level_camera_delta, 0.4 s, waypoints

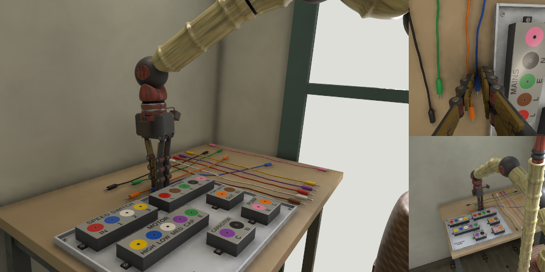R -104 292 733, 9 99 -6, 84 -11 -53, 15. Camera 316, 1 22 98, 100 -6 0

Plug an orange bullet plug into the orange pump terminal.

R480470470499500500506
